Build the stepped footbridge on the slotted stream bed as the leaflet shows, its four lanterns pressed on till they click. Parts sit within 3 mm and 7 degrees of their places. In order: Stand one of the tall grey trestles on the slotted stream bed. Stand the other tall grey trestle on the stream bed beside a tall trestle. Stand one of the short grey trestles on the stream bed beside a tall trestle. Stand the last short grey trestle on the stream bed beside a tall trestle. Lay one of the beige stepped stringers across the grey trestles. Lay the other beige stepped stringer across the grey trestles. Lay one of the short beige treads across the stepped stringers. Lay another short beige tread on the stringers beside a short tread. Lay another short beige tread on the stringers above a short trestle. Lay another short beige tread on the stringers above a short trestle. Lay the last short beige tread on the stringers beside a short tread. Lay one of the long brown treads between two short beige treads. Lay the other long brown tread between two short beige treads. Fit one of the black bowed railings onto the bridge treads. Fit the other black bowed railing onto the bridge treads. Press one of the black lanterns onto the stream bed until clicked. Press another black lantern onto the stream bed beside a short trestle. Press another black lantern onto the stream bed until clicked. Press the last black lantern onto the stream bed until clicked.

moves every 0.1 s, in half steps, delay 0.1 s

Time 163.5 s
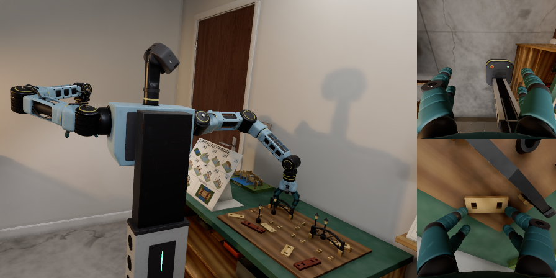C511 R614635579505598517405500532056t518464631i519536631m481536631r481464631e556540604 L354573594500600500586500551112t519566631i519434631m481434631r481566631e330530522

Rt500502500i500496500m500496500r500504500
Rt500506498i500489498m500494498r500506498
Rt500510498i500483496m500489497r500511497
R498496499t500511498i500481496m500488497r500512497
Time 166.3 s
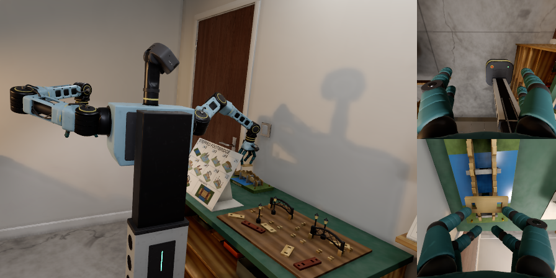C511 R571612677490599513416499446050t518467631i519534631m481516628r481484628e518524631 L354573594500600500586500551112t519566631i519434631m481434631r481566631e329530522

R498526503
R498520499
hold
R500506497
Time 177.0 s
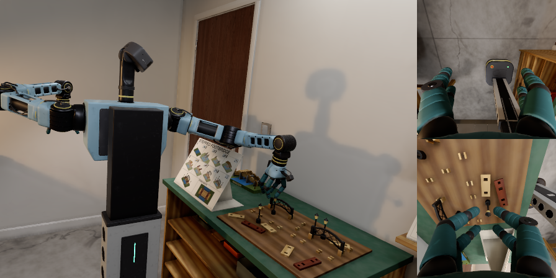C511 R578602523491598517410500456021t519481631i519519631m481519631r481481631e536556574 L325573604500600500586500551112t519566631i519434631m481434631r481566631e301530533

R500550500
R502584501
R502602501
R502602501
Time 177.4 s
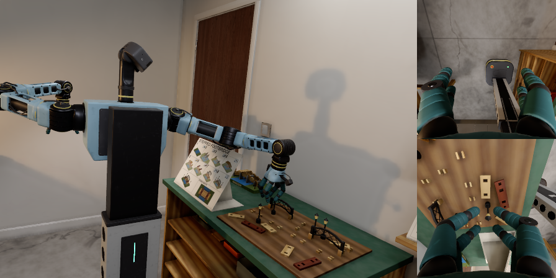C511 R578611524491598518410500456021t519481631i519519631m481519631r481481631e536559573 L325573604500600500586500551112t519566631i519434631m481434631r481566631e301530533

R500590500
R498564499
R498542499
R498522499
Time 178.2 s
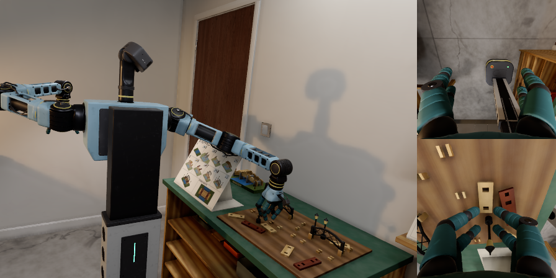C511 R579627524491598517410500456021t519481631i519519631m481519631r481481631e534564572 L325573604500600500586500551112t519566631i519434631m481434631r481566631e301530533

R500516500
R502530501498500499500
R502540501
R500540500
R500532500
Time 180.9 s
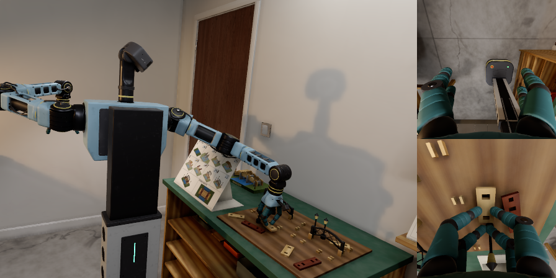C511 R579630524492598516410500456012t519485631i519513631m481505631r481493631e534564572 L325573604500600500586500551112t519566631i519434631m481434631r481566631e301530533

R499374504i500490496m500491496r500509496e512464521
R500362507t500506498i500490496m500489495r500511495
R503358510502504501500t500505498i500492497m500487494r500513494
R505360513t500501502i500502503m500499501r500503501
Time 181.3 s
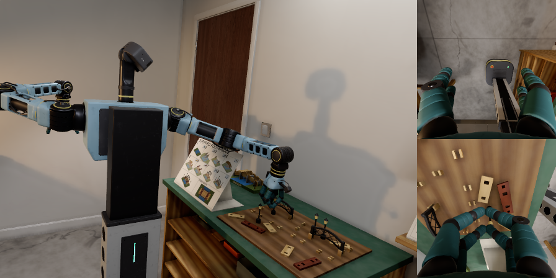C511 R579609525492598516410500457000t519491629i519504628m481505631r481493631e536558576 L325573604500600500586500551112t519566631i519434631m481434631r481566631e301530533

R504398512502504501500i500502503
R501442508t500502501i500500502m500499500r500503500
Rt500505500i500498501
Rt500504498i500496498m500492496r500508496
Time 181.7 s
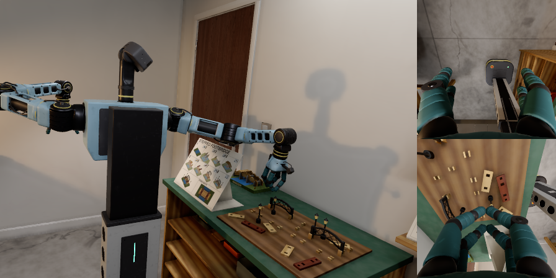C511 R580596527492598517409500459000t519492631i519506631m481507632r481493632e537554576 L325573604500600500586500551112t519566631i519434631m481434631r481566631e301530533

Rt500506497i500491496m500488494r500513494
Rt500503499i500495498m500493497r500508497
Rt500503499m500493497
Rm500494497r500507497
Rt500503499r500507497
Rr500506497
Rt500502499i500496498m500494497
R500500497500506500500t500498499i500500499m500499498r500501498
R502504497500514500500t500485501i500515501m500514501r500486501
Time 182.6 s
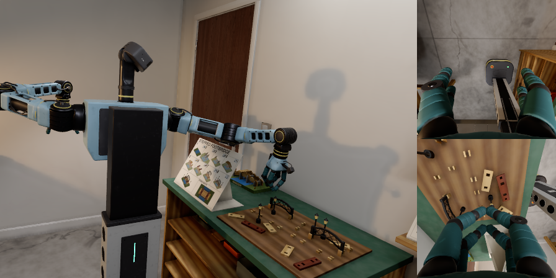C511 R580596527492598517409500459000t519492631i519506631m481506631r481494632e537553576 L325573604500600500586500551112t519566631i519434631m481434631r481566631e301530533

R505508493500524500500t500472501i500529501m500530500r500470500
R507512490500534500500t500471500i500531500m500532500r500468500
R508514489498542499500
R508514489498546499500t500492499m500511499
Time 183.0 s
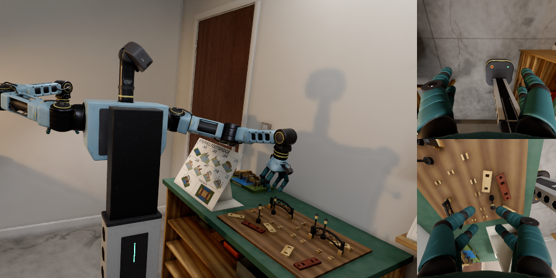C511 R581597526494598518404500471051t519465632i519532632m481533632r481467632e537554575 L325573604500600500586500551112t519566631i519434631m481434631r481566631e301530533

R508514489498548499500r500496499
R508516489500548500500
R509516487500550500500m500500499r500501500
R511516488500548500500
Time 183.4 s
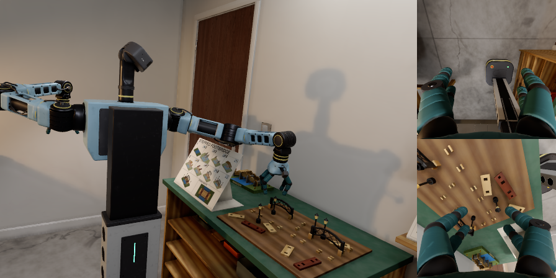C511 R583600524500598518400500502062t519461631i519539631m481540631r481460631e537554574 L325573604500600500586500551112t519566631i519434631m481434631r481566631e301530533

R510516490500548500500m500499500
R508516489500548500500
R508516489498550499500
R508516489498550499500
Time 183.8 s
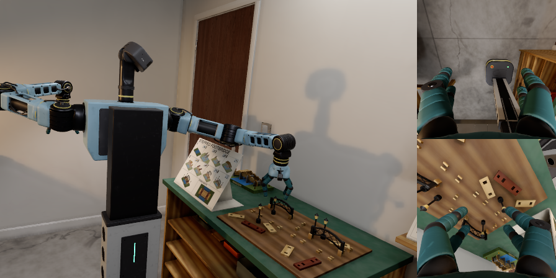C511 R584603522505598517404500529062t519461631i519539631m481539631r481461631e537554574 L325573604500600500586500551112t519566631i519434631m481434631r481566631e301530533

R510516490498548499500
R510516490500548500500
R510516490500548500500
R511514488500548500500
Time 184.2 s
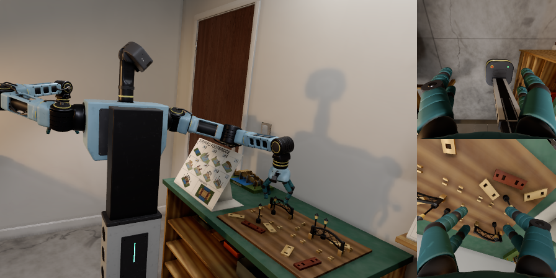C511 R586605521509598515414500551062t519461631i519539631m481539631r481461631e537555574 L325573604500600500586500551112t519566631i519434631m481434631r481566631e301530533

R510514490500548500500
R510516490500548500500
R510516490500548500500
R510516490500548500500
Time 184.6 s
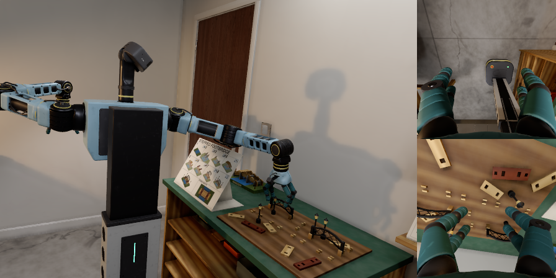C511 R588608519513598512431500572062t519461631i519539631m481539631r481461631e537555574 L325573604500600500586500551112t519566631i519434631m481434631r481566631e301530533

R509516487498548499500
R508516489498548499500
R510516490500548500500
R509518491500546500500
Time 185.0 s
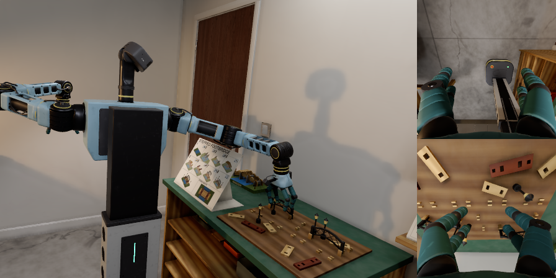C511 R590611517516598508453500588062t519461631i519539631m481539631r481461631e537555574 L325573604500600500586500551112t519566631i519434631m481434631r481566631e301530533

R509526491500540500500
R506536492500532500500e495520497
R505540493500522500500e494518498
R501534496e495516497
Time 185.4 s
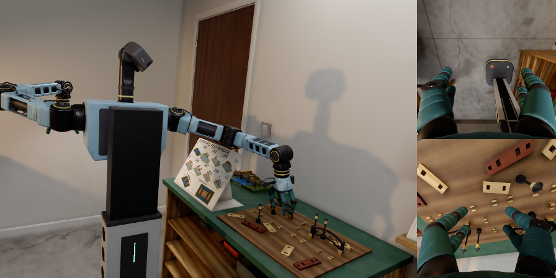C511 R591615516517598505473500596062t519461631i519539631m481539631r481461631e536558574 L325573604500600500586500551112t519566631i519434631m481434631r481566631e301530533

R500524497500506500500
hold
R498506499
hold
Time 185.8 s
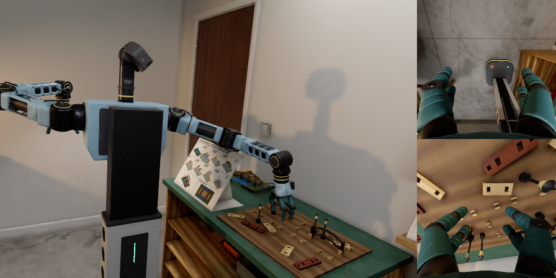C511 R591619515517599504477500597062t519461631i519539631m481539631r481461631e536559573 L325573604500600500586500551112t519566631i519434631m481434631r481566631e301530533

hold
hold
B501500500
B508500500
B518500500
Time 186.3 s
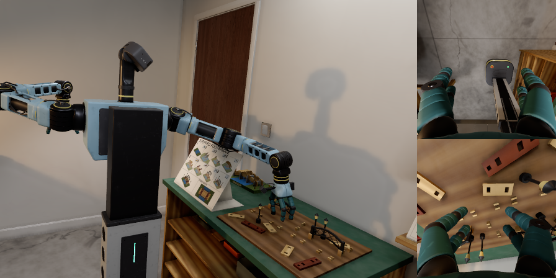C511 R591620516516599504477500597062t519461631i519539631m481539631r481461631e535559574 L325573605500600500586500551112t519566631i519434631m481434631r481566631e301530534

B523499500
R494494508498500499500 B516499500
hold
hold
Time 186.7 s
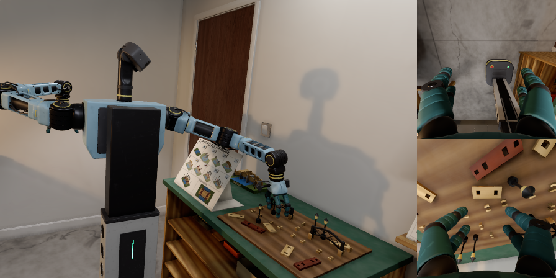C511 R587619523517598503477501597062t519461631i519539631m481539631r481461631e532559580 L321574613500600499586500551112t519566631i519434631m481434631r481566631e298530540

hold
hold
hold
hold
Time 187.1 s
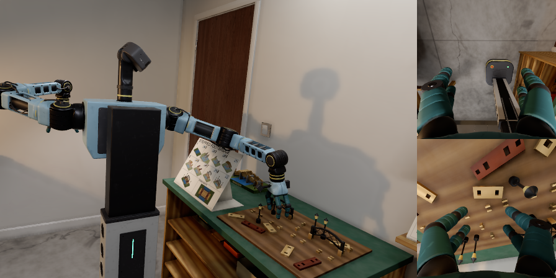C511 R588620521517599504477500597062t519461631i519539631m481539631r481461631e532559580 L322573610500600500586500551112t519566631i519434631m481434631r481566631e298530539

R497498505
hold
hold
hold
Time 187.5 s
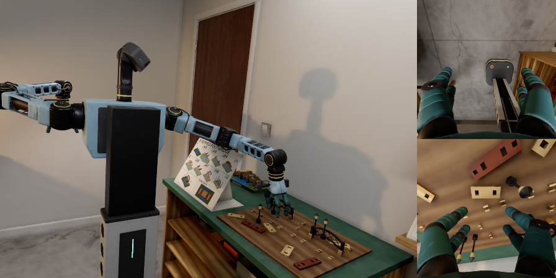C511 R588619522517599504477500597062t519461631i519539631m481539631r481461631e532559580 L322573611500600500586500551112t519566631i519434631m481434631r481566631e298530539

hold
hold
R498516499
R500536497
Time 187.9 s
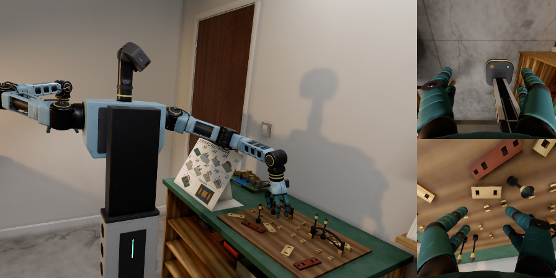C511 R588620522517599504477500597062t519461631i519539631m481539631r481461631e532559580 L322573611500600500586500551112t519566631i519434631m481434631r481566631e298530539

R500556497
R500566497
R500564497
R498554499
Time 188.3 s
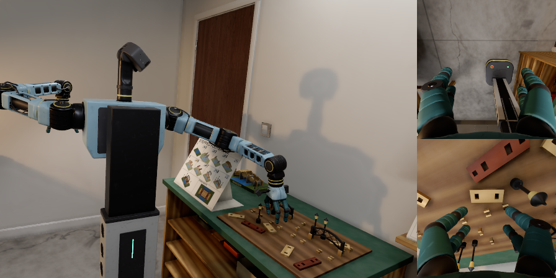C511 R588630521517599504477500597062t519461631i519539631m481539631r481461631e531562577 L322573611500600500586500551112t519566631i519434631m481434631r481566631e298530539

R498538499
R498524499
R498512499
R498506499
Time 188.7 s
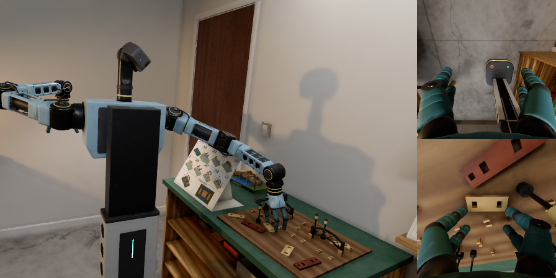C511 R588635521517599504477500597062t519461631i519539631m481539631r481461631e530564576 L322573611500600500586500551112t519566631i519434631m481434631r481566631e298530539

hold
hold
hold
Rt500512500i500488500m500488500r500512500
hold
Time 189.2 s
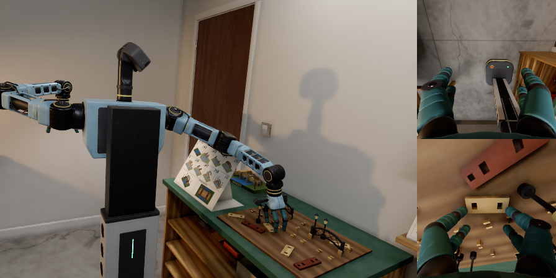C511 R588635521517599504477500597053t519466631i519535631m481534631r481466632e530564576 L322573611500600500586500551112t519566631i519434631m481434631r481566631e298530539

Rt500512500i500488500m500488500r500512500
Rt500501499i500496499m500498499r500502499
Rt500506498i500489498m500494498r500506498
Rt500510497i500483496m500489496r500511496
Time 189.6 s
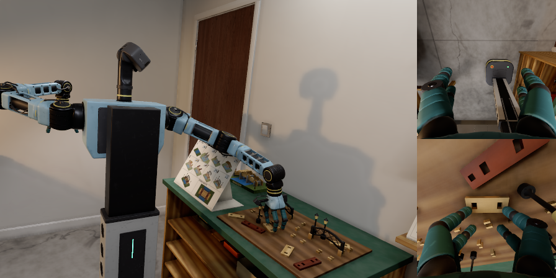C511 R588635521517599504477500597050t519468631i519534631m481526630r481474630e530564576 L322573611500600500586500551112t519566631i519434631m481434631r481566631e298530539

R500490500t500511498i500482497m500488497r500512497
R500470500m500492498
R499436502r500503499
R499404504500498500500m500499500
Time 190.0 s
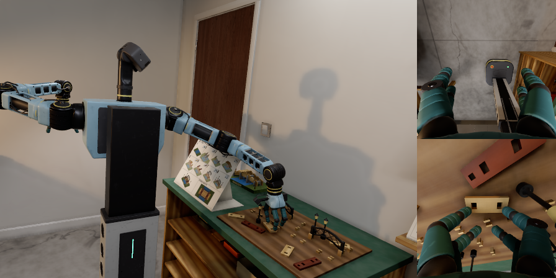C511 R588631521517599504477500597050t519468631i519534631m481516628r481484628e531563577 L322573611500600500586500551112t519566631i519434631m481434631r481566631e298530539

R498378516500494500500i500482496
R498364528500490500500
R494366550502482501500
R493376573502474501500
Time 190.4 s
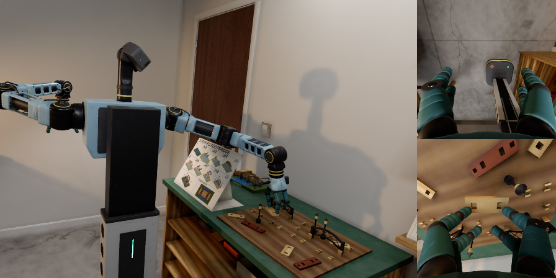C511 R588611525517598504473501596050t519468631i519534631m481516628r481484628e533555584 L322573611500600500586500551112t519566631i519434631m481434631r481566631e298530539

R491400596502464501500
R490430615502456501500
R488460628502452501500
R488484636500448503500
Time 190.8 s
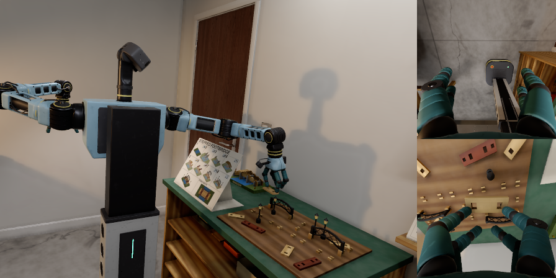C511 R586597545516598509450500586050t519468631i519534631m481516628r481484628e533549599 L322573611500600500586500551112t519566631i519434631m481434631r481566631e298530539

R487498637500448503500
R487506637500448503500
R487508637502448501500
R487508637502448501500
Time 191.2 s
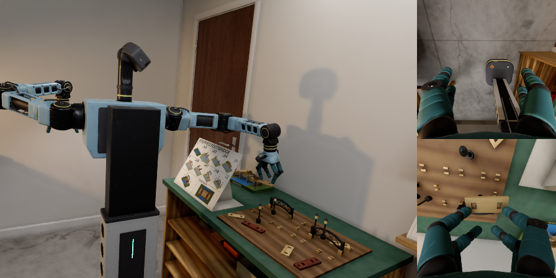C511 R584598564512599512430500571050t519468631i519534631m481516628r481484628e528542615 L322573611500600500586500551112t519566631i519434631m481434631r481566631e298530539

R488508636500448500500
R488508636500448500500
R488508636502448501500e454452555
R488508636502450501500
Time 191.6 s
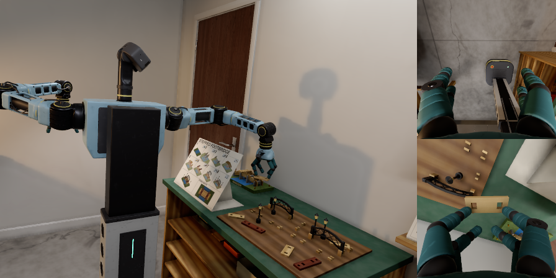C511 R582600590508599515411500545050t519468631i519534631m481516628r481484628e520535627 L322573611500600500586500551112t519566631i519434631m481434631r481566631e298530539

R489506634502450501500
R489506634500450500500
R489506634502448501500
R489506634502448501500
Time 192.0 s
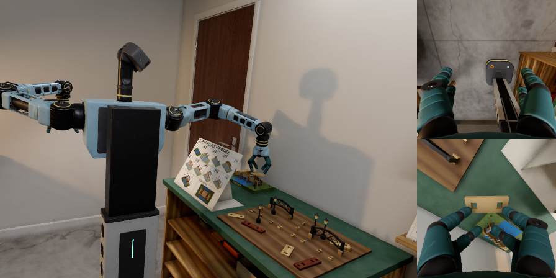C511 R580601612503599517402500518050t519468631i519534631m481516628r481484628e513529634 L322573611500600500586500551112t519566631i519434631m481434631r481566631e298530539

R487506633502450501500
R487506633500450500500
R486506634500450500500
R488506636503450500500
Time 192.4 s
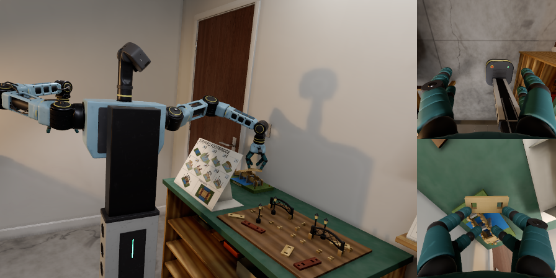C511 R579602631498599516400500493050t519468631i519534631m481516628r481484628e508527637 L322573611500600500586500551112t519566631i519434631m481434631r481566631e298530539

R488506636503450500500
R489506634503450500500
R488510631503450500500
R489512627502452501500
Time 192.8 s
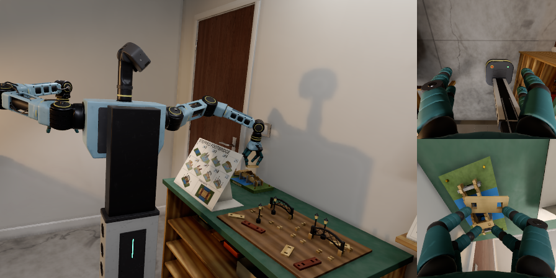C511 R577604654494599516406499465050t519468631i519534631m481516628r481484628e507528638 L322573611500600500586500551112t519566631i519434631m481434631r481566631e298530539

R491522611502458501500
R493536583501468498500
R495542553503480500500
R499540526503490500500
